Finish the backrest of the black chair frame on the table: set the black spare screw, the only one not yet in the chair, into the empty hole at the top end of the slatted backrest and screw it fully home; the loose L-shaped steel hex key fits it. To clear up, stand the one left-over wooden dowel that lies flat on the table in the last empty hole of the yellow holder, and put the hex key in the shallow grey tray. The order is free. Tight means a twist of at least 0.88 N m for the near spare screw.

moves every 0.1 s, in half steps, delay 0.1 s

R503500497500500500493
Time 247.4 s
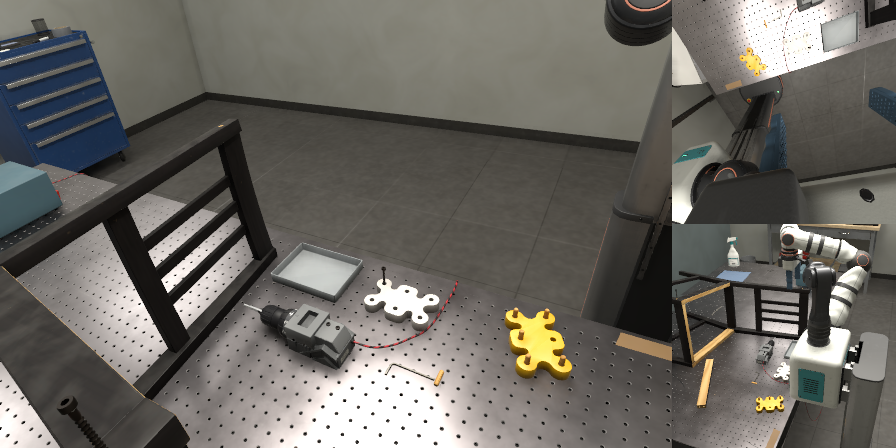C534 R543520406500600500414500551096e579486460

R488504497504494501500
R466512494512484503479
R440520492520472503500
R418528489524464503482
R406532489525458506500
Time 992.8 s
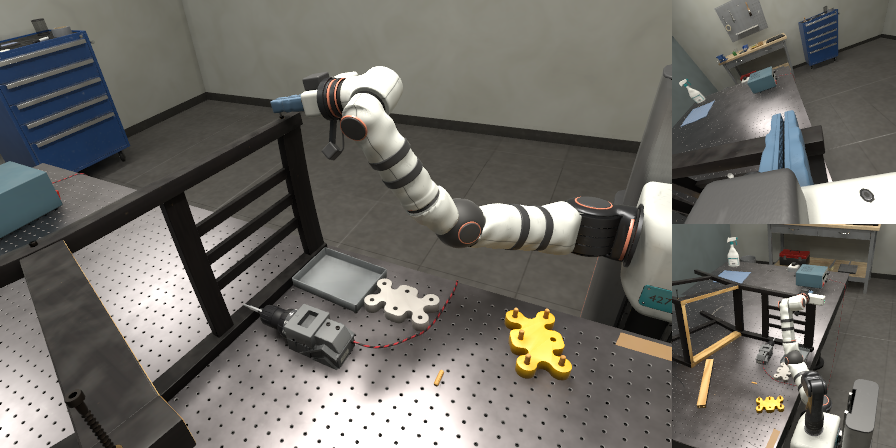C534 R465566451419520555556502583003e543612410

R500508500506544493500
hold
R500508498496496499500
R500508498496478501500
R500508498498472501500
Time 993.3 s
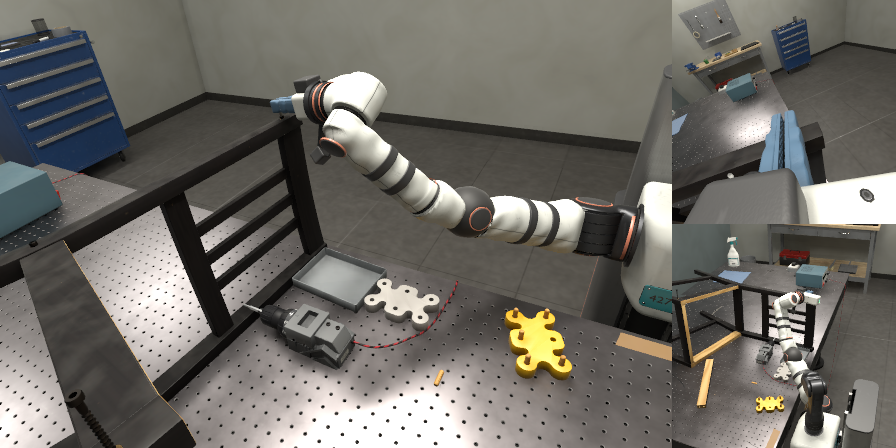C534 R465566451428521566567500574003e545605408

R500508498498476501500
R500506498498480501500
R500506498498482500500
R500506498498490500500
hold
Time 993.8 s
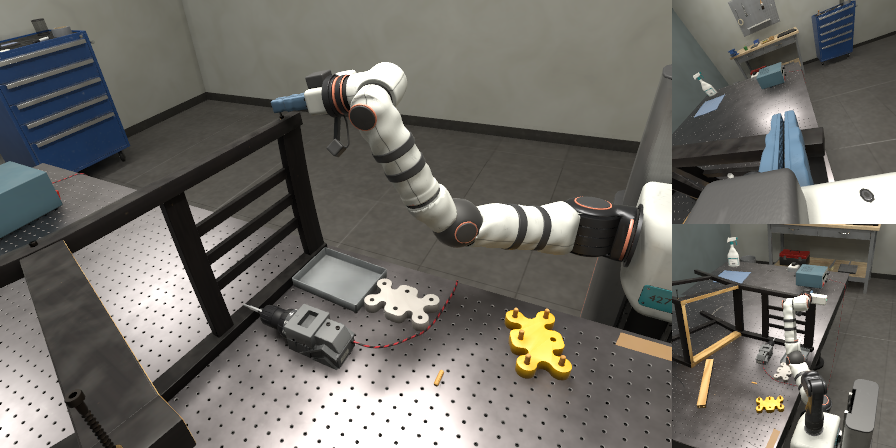C534 R465566450412520542544504590003e542613412

R500506498
hold
hold
R500506498501512496500
R500508498501522496500
R502508499503528495500
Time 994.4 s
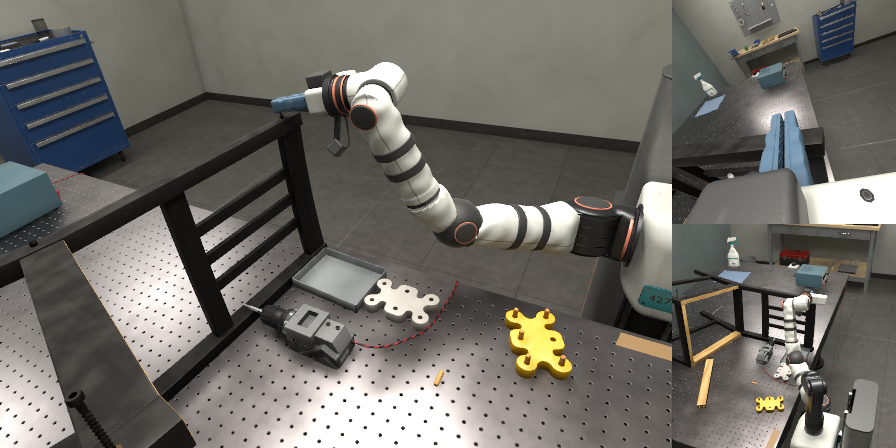C534 R465566451413520546547503588003e542613411

R500508498503528495500
R500508498501522496500
hold
hold
R500508498501514496500
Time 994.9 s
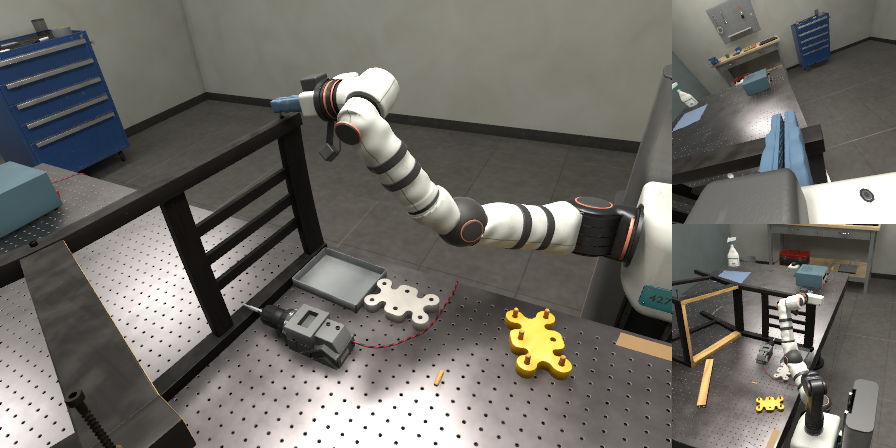C534 R465566451420520557559502581003e543611409

R502508499501520496500
R502508499501522496500
R502508499501522496500
hold
R501508496
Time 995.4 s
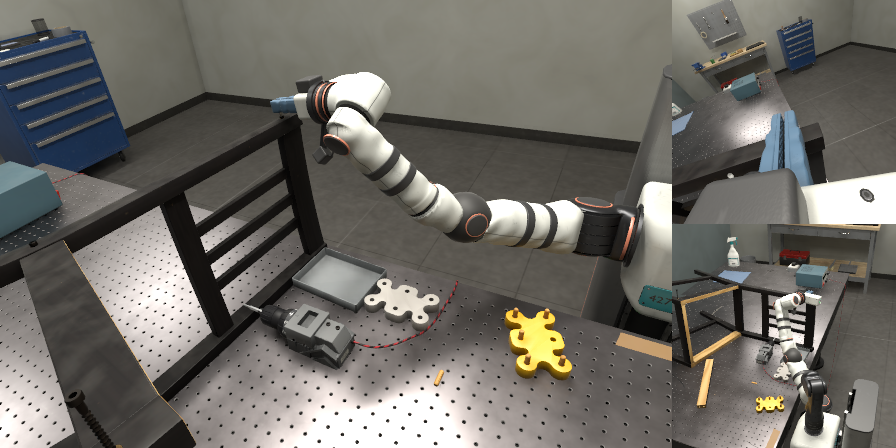C534 R465566451428520566568500574003e545608407

hold
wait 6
R501508496498492500500
R501508496496476501500
R501508496494462501500
R501508496493454503500
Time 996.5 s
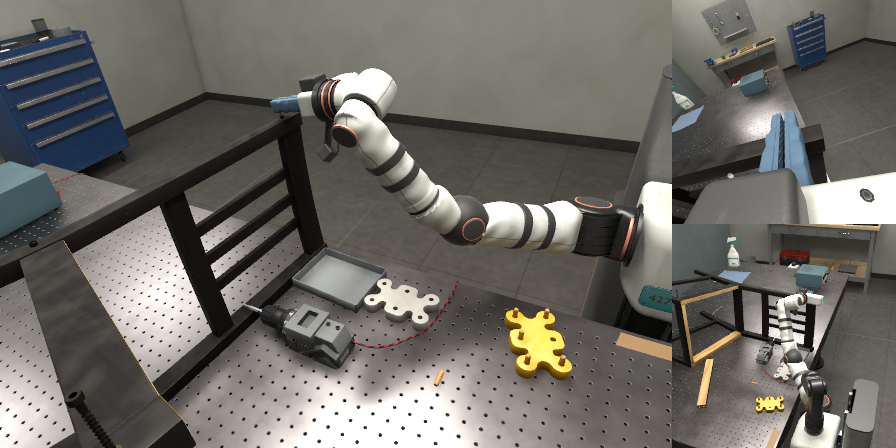C534 R465566451418520553555503584003e543612410

R501508496493450503500
R499506494496448501500
R499506494496448501500
R499504494495452503500
R499504494495458503500
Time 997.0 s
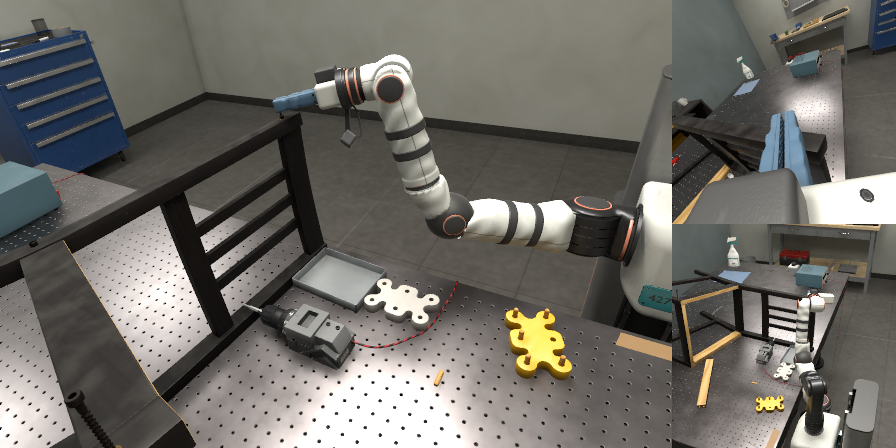C534 R465566450402518504506510599003e541615425

R500504492495460503500
R502504492497464503500
R501504494498470501500
R501504494498482500500
hold
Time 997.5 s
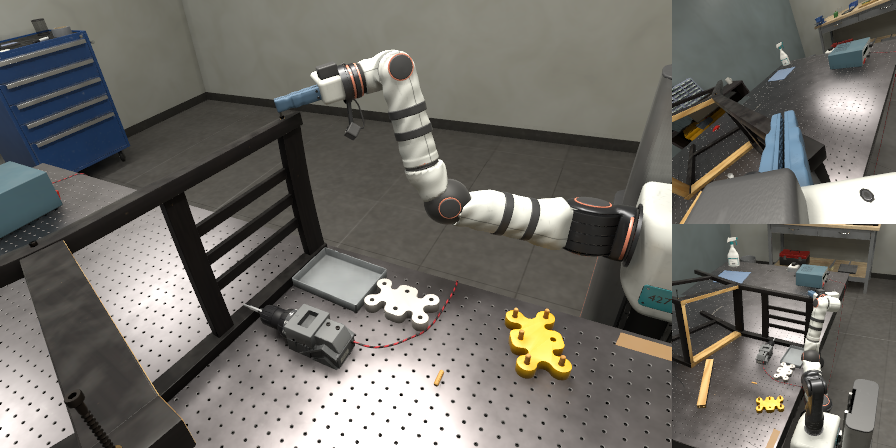C534 R465566449404515477479512597003e542613430

hold
hold
hold
hold
hold
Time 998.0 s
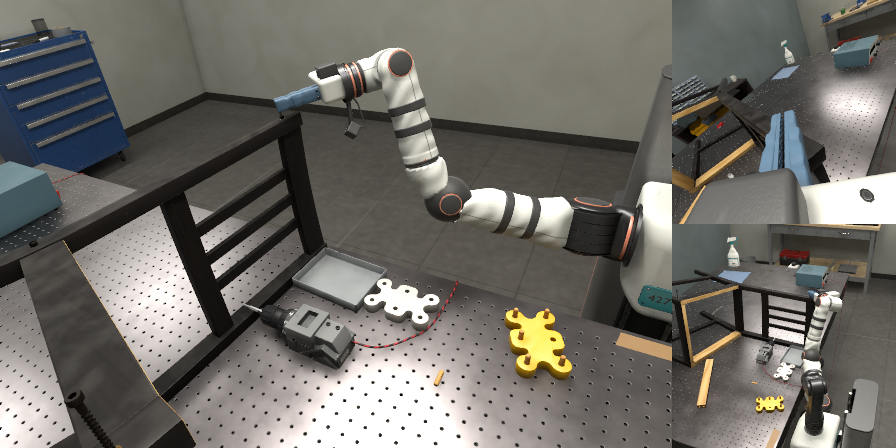C534 R465566449404514475476512596003e543612430

hold
R501504494498492500500
R501504494498486500500
R503504495498486500500
R503504495498486500500
hold
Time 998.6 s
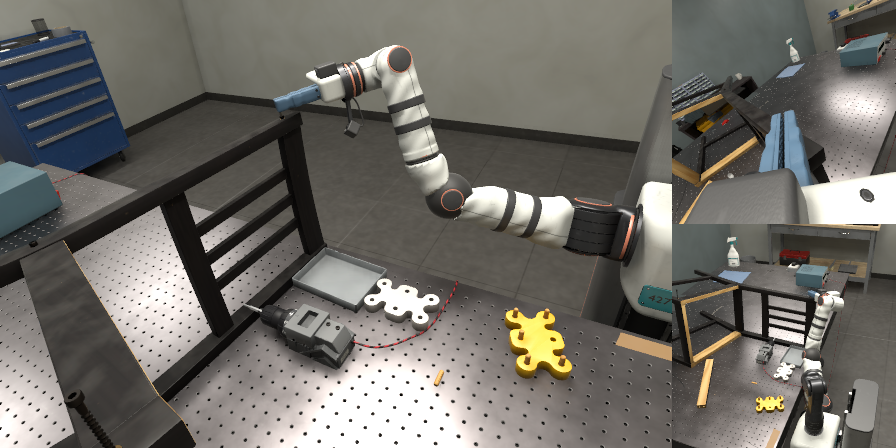C534 R465566449406513469471513595003e543610431

hold
R503504495500494500500
hold
hold
hold
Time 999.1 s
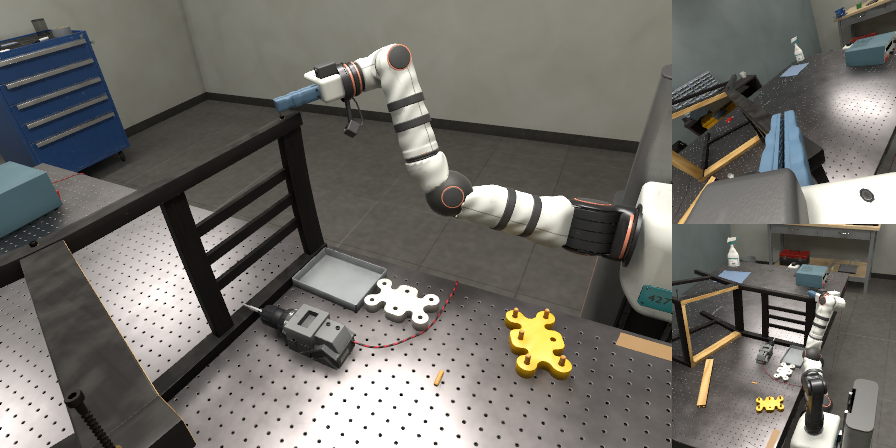C534 R465566449407513467468513594003e543610431

hold
hold
hold
hold
R501500494
